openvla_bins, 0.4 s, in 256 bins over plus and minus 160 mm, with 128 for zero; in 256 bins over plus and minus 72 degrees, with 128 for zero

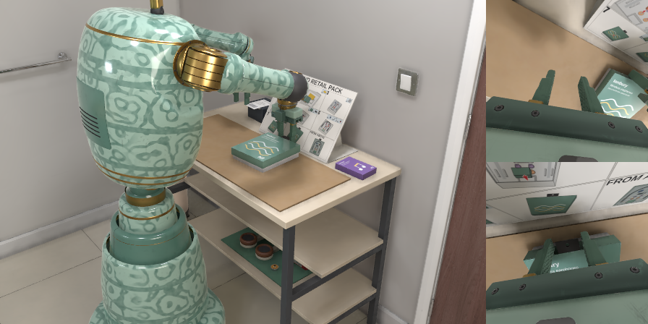R 158 -89 1916, 2 89 45, 68 31 -66, 46. L -5 -234 1988, 1 89 46, 78 28 -56, 40. Base. Camera 844, -1 -89 -45

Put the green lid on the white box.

122 112 114 128 128 128 106 128 128 128 128 128 128 93 128 128 128
